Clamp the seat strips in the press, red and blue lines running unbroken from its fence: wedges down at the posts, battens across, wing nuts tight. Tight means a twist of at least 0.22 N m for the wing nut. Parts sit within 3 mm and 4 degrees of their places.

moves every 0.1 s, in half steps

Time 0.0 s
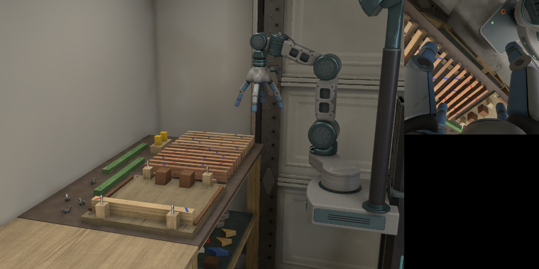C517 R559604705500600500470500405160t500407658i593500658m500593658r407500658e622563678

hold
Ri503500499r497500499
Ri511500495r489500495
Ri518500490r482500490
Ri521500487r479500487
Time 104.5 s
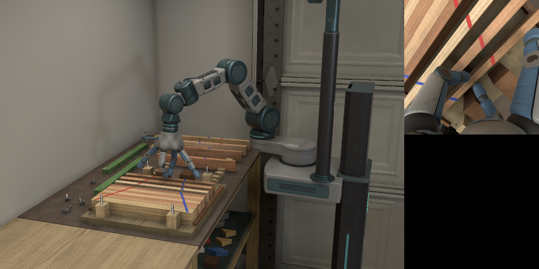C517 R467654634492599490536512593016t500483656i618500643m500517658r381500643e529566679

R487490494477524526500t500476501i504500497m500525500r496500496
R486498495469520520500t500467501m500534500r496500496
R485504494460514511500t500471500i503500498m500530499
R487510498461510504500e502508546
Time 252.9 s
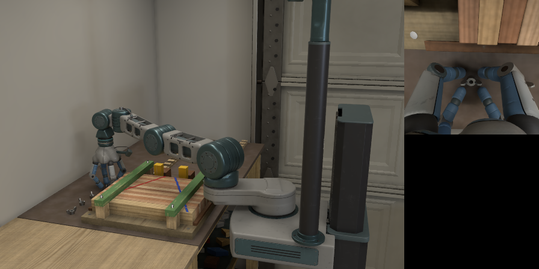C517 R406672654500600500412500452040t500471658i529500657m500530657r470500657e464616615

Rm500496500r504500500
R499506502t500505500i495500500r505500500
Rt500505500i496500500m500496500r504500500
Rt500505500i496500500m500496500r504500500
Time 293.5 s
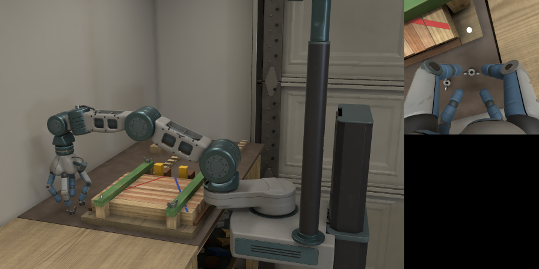C517 R386661597500600501401501488056t500463657i538500658m500538658r463500658e455592578

hold
hold
hold
R500520500t500509500i490500500m500490500r510500500
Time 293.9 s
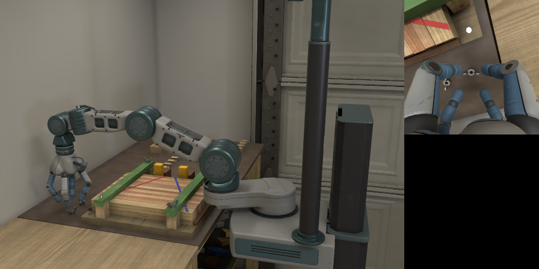C517 R385661597500600500401500488056t500463657i538500658m500538658r463500658e455591579

R502540501t500502500i497500499m500496499r503500499
R503548499500498500500t500507498i489500497m500489497r511500497
R501542498t500505500i495500500m500495500r505500500e497516493
R500534500t500504501i497500501m500497501r503500501
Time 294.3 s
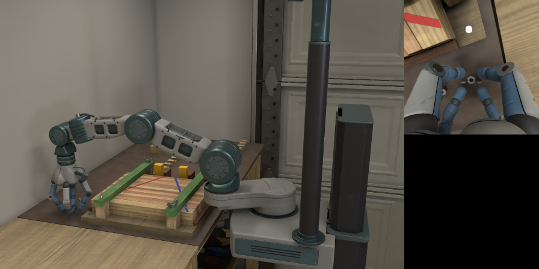C517 R386670597500600500401500487038t500471657i528500656m500528656r472500656e455594578

R499524502t500502501i499500501m500498501r502500501
R502512501t500501500i499500500
R502504501t500507497i489500496m500489496r511500496
Rt500512495i481500492m500481492r518500492
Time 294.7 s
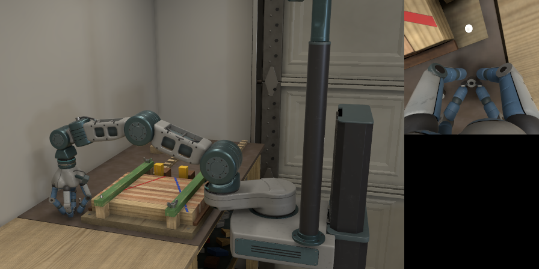C517 R386673597500600500401500487029t500475656i524500656m500523656r477500656e455595578

Rt500514494i479500490m500479490r521500490
R500492500t500510496i484500493
R503476499r512500494
R506456499m500490495
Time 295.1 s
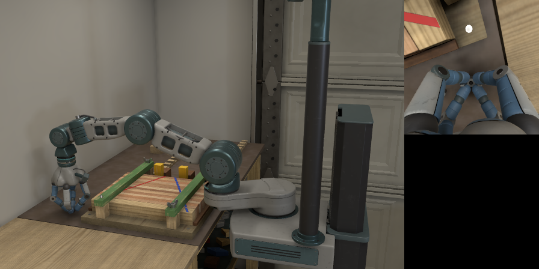C517 R386671597500600500401500487014t500482654i516500653m500515652r484500653e455594578

R511436498
R522420493
R536410486i488500493
R550408477500502500500
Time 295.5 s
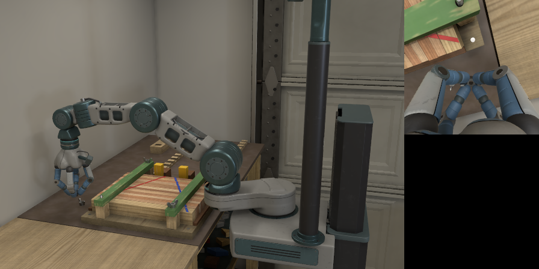C517 R392653595499600500401499487014t500482654i516500653m500515653r484500653e460584576

R559412471
R570428463499502497500
R579454453499504497500r512500494e569442446
R576482450
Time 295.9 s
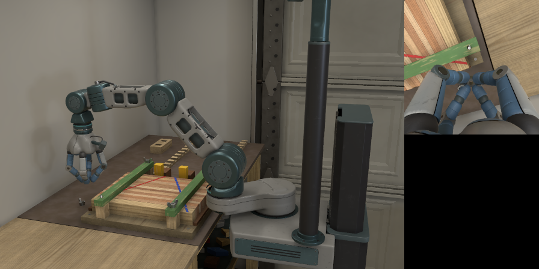C517 R406640586499600500401499490014t500482654i516500653m500515653r484500653e474569567

R565506455501502498500
R551522469
R538528477
R524522483
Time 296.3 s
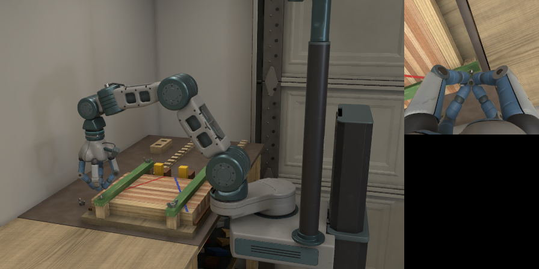C517 R416644580500600500400500490014t500482654i516500653m500515653r484500653e483563559

R510512492
hold
hold
hold
R498508499498502499500
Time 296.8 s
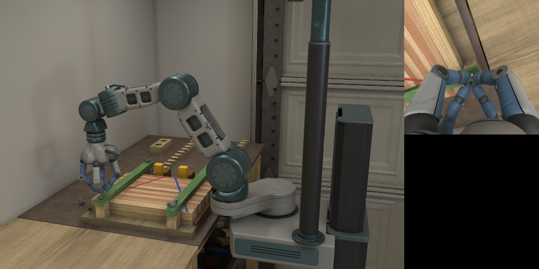C517 R417645579500600500400500490014t500482654i516500653m500515653r484500653e484563558

R498518499
R497520501
R498516499
R500508500
